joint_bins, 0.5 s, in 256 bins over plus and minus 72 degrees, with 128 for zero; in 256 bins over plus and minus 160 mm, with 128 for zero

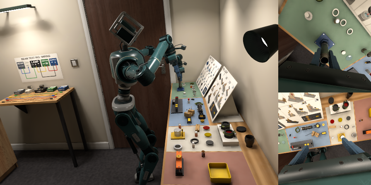R joints 101 74 -65 128 -80 109 -118, 355 -308 363, 28 -4 -96, -14 -99 0, 110. L joints 90 61 -104 95 -91 76 -125, 466 349 105, -1 0 -100, 37 -93 -1, 25. Torso joints 441. Base. Camera 155 -1592 723, -4 94 -34, 99 0 -14

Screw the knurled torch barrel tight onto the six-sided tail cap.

128 128 128 128 128 128 128 255 128 128 128 128 127 129 109 40 128 128 128 128
